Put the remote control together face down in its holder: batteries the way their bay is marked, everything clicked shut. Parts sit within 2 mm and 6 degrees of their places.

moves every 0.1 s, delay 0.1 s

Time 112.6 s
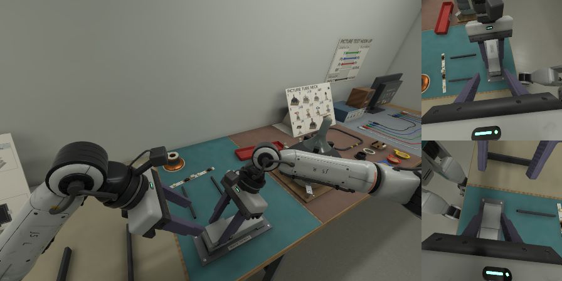C533 R508625311456587479457499590051e606565293 L493599307552582525544500410070e410593261

R500509500
R500510500500500503500
R500509500
hold
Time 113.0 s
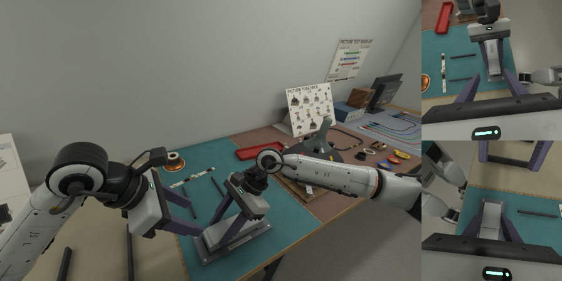C533 R508628311451584476457500590051e608567291 L493599307552582525544500410070e410593261

hold
hold
R501506500500500498500
R502511499
R503515499499500497500
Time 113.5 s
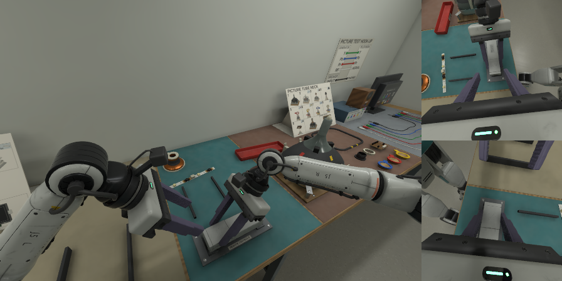C533 R508628311451584476457500590051e608567292 L493599307552582525544500410070e410593261

R504519498
R504519499
hold
hold
